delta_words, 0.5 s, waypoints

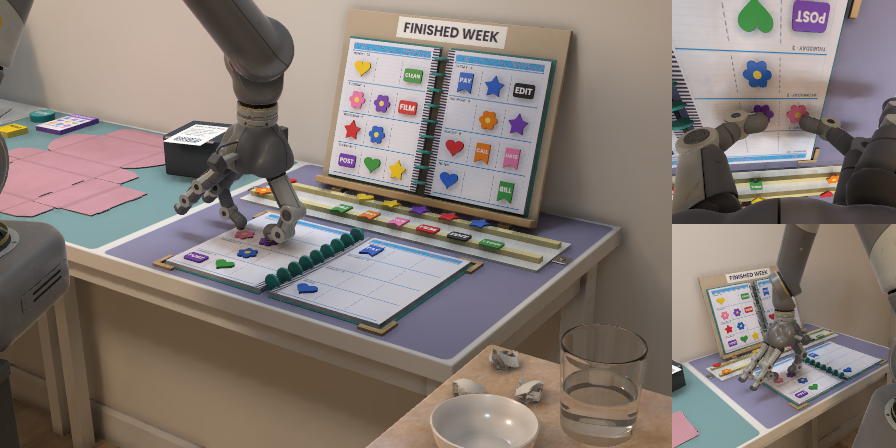R -135 570 1437, -7 100 6, -80 -9 59, 38, tips 0 -32 158, 30 124 157, 0 29 161, -30 125 157. Base. Camera 589, -1 36 93, 100 2 0

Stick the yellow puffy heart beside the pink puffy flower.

R right 62 up 33 away 55 tipaway 2 ccw 1 tipright 4 open 1t500499500i500500501m500500500r500500500 B500500500
